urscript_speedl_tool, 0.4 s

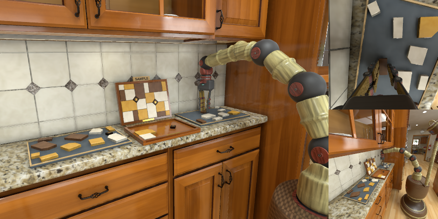R 247 312 1305, -1 100 0, 69 1 -72, 26. Base. Camera 351, 0 23 97, 100 2 0

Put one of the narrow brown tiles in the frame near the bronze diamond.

speedl(in_tool([-0.064, 0.027, -0.050, -0.01, -0.01, 0.04]), a=5)
rq_move(214)
set_base([0.000, 0.000, 0.000])
